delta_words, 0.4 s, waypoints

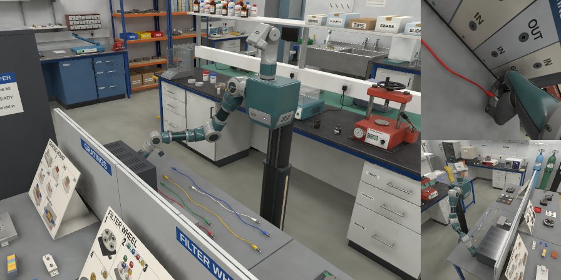R -400 949 1589, -17 97 19, -78 -1 -62, 0, tips 17 38 104, 19 58 106, 7 43 65, -10 40 58, -21 40 52. Base. Camera 946, 0 42 91, 100 -1 0

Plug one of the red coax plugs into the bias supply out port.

R right 5 up 8 ccw 3t504518488i504479487m500501498r500501500l500500499 B500500500
